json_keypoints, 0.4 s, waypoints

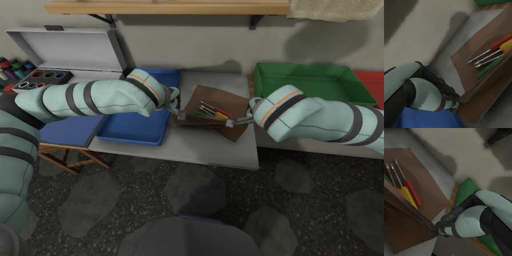R 486 -107 108, 9 -1 -100, 99 -10 9, 0, tips 12 38 105, 18 41 105, 3 39 104. L 510 123 102, 8 -1 -100, -99 10 -8, 0, tips 12 -36 105, 18 -41 105, 3 -41 106. Base. Head 9 41. Camera 213 13 455, 54 11 -83, 14 -99 -4
{"right": {"points": [475.1, -105.9, 227.5, 475.7, -105.9, 107.1, 495.5, -107.9, 108.8], "thumb": [11.7, 37.6, 104.9], "index": [18.4, 40.8, 105.1], "middle": [2.5, 39.5, 104.1]}, "left": {"points": [499.5, 123.9, 221.5, 499.7, 124.1, 101.1, 519.5, 122.1, 102.7], "thumb": [12.1, -35.6, 105.2], "index": [17.9, -41.2, 105.2], "middle": [2.7, -41.0, 105.5]}, "base": [0.0, 0.0, 0.000], "head": [0.149, 0.719]}

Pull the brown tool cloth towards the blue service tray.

{"right": {"points": [488.8, -105.8, 236.7, 483.8, -104.5, 116.4, 503.9, -107.1, 117.2], "thumb": [16.6, 68.0, 88.7], "index": [14.8, 20.8, 94.1], "middle": [4.4, 30.9, 99.6]}, "left": {"points": [516.0, 122.9, 230.8, 513.0, 123.9, 110.4, 532.8, 121.3, 111.6], "thumb": [17.0, -67.7, 88.1], "index": [15.3, -21.4, 94.5], "middle": [4.3, -30.0, 99.5]}, "base": [-0.1, 0.0, 0.000], "head": [0.147, 0.720]}
